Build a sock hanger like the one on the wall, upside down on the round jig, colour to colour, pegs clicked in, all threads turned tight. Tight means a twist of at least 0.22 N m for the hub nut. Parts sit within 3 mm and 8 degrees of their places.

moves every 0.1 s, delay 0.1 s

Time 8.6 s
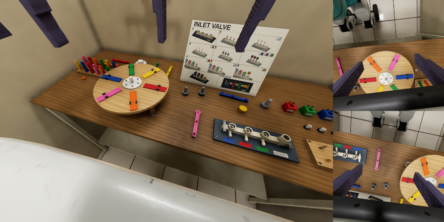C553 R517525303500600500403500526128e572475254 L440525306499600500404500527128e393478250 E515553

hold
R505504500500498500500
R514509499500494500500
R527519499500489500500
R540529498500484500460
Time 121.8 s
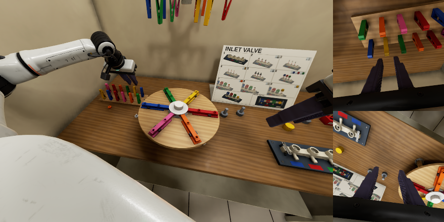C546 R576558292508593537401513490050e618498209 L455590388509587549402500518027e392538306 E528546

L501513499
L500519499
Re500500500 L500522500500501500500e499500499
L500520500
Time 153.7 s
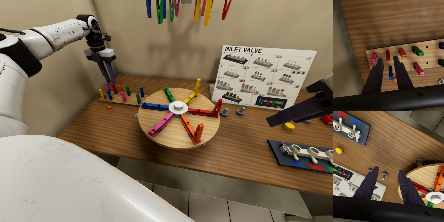C546 R576558292508593537401513490050e617498209 L422591391500600499598499482027e408529318 E528546

hold
hold
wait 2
L501500501
hold
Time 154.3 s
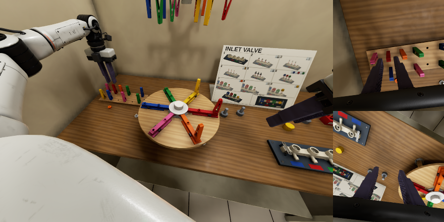C546 R576558292508593537401513490050e617498209 L423591391500600500598500482027e408529318 E528546

hold
hold
L500506500
L500514500
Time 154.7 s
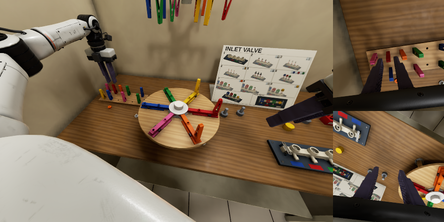C546 R576558292508593537401513490050e617498209 L423591392500600500598500482027e408529318 E528546

L500520499
L500522500500501500500
L499520500
L499515500
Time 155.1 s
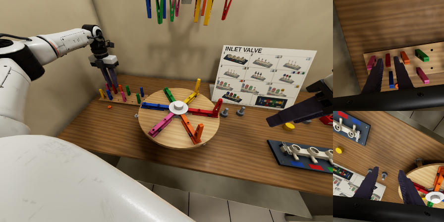C546 R576558292508593537401513490050e618498209 L423600392500600500598500481027e408531318 E528546

L500508500
L500503500
hold
hold
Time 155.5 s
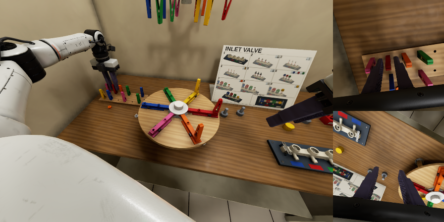C546 R576558292508593537401513490050e617498209 L423603392500600500598500481027e407533318 E528546

L500500500500500500473
hold
hold
hold
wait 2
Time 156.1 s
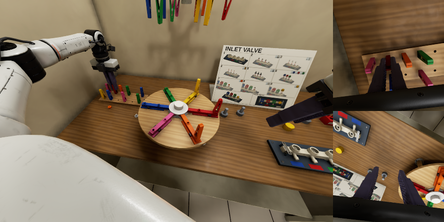C546 R576558292508593537401513490050e617498209 L423603392500600500598500481011e407533318 E528546

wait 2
L500489500
L500476499
L504459494500498500500
L509449487500495500500
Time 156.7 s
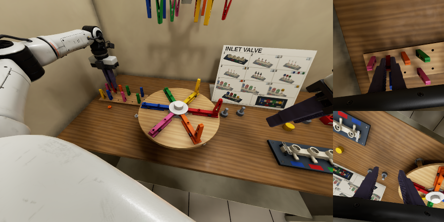C546 R576558292508593537401513490050e618498209 L423598391500600500598500481011e407531318 E528546

L518451474500490500500
L527461462499486500500
L532475454499483500500
L536485450498480499500e484499487
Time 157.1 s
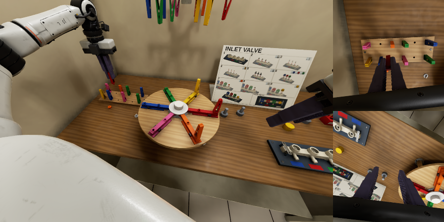C546 R576558293508593537401513490050e618498209 L431578381500600501600500495011e401526313 E528546

L538490448498479499500e488498489
L539491448498479499500
L542492451498479499500
L546491454498479499500
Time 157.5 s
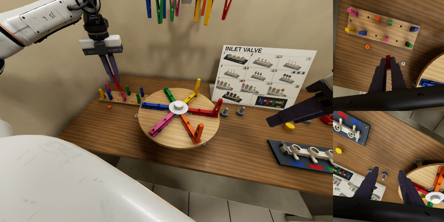C546 R576558292508593537401513490050e617498209 L447572359500600501597500526011e395525308 E528546

L550491459499478500500
L553490463499478500500e524478513
L557490469499478499500
L560490474499478499500
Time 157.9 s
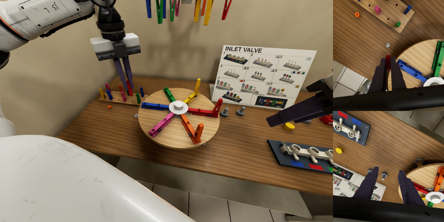C546 R576558292508593537401513490050e617498209 L468567341499600501583500555011e402520312 E528546

L563491480498478499500
L564491485499479499500
L564491490500479499500
L564491493500479498500e557480505
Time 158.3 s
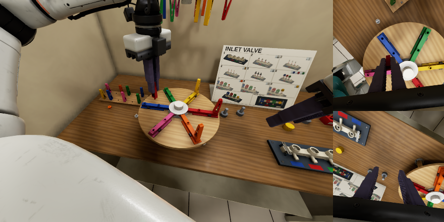C546 R576558292508593537401513490050e617498209 L495563332499600500561501580011e423509319 E528546

L564492495500480498500e559482500
L564495496500480499500
L559509496500482499500
L549523496500485499500
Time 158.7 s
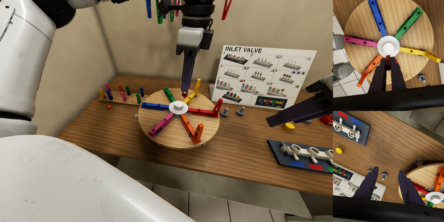C546 R576558292508593537401513490050e617498209 L522559329499600500533501594011e449501320 E528546

L529528499500491499500
L510525501
L501515501
hold
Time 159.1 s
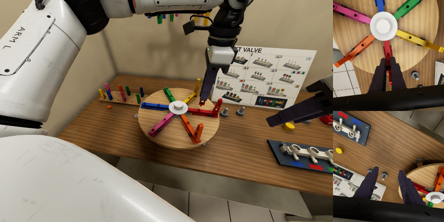C546 R576558292508593537401513490050e617498209 L536570328499600500519500598011e462505320 E528546

L500500500500499500500
L500500500
hold
hold
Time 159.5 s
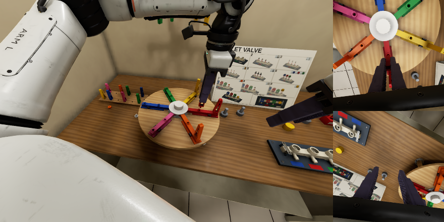C546 R576558292508593537401513490050e617498209 L536571328500600500518500598011e462505320 E528546

hold
L500506500
L499512500
L499514500
L500513500
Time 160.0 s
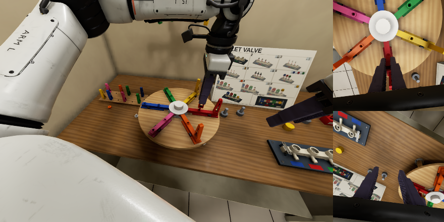C546 R576558292508593537401513490050e617498209 L536573328500600500518500598011e462506321 E528546

L500516500
L500519501
L501516501
hold
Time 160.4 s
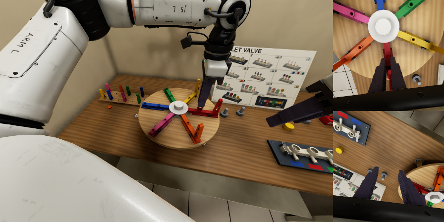C546 R576558293508593537401513490050e618498210 L536576328500600500518500598011e462507322 E528546

hold
L501505501
L501499501
L501498501
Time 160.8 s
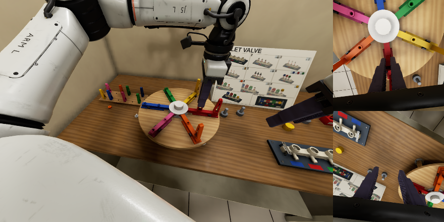C546 R576558292508593537401513490050e618498209 L536576328500600499518501598011e462507321 E528546

hold
hold
hold
L501498500501500499517
hold
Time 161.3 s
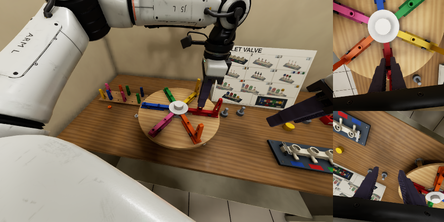C546 R576558292508593537401513490050e617498209 L536576328500600499518501598011e462507321 E528546

hold
hold
hold
hold
hold
